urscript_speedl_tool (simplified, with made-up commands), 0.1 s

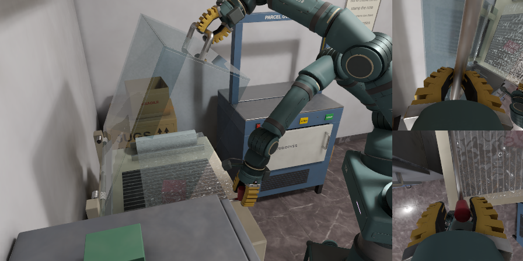R 137 621 677, -24 97 -7, -26 0 97, 45. L 22 157 838, -80 57 -21, 55 82 15, 13. Camera 1642, -1 49 87, 100 1 0

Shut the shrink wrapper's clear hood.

right: speedl(in_tool([0.007, 0.004, -0.060, 0.00, 0.00, 0.00]), a=5)
right: rq_move(8)
left: speedl(in_tool([0.000, 0.000, 0.000, 0.00, 0.00, 0.00]), a=5)
left: rq_move(255)
